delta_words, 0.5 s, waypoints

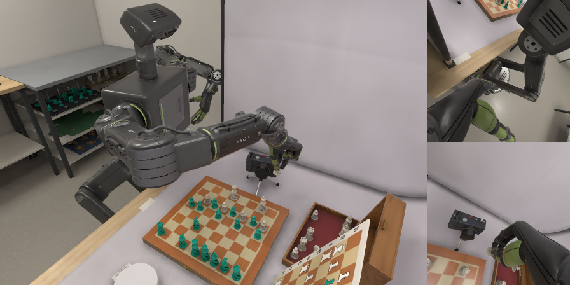R 192 511 655, 2 100 0, 71 -1 71, 2, tips 15 38 125, 24 56 126, 6 54 126, -10 42 58, -22 41 53. L -134 598 1207, -87 48 10, -24 -60 76, 96, tips 15 12 123, 21 -106 124, 4 -106 125, -13 -107 122, -28 -104 102. Base. Camera 1453, -1 55 84, 100 1 0

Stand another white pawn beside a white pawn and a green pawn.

R left 134 down 10 away 17 ccw 33 tipleft 1 close 2t500508497i499495498m500496498r500500501l500500500 B500500500
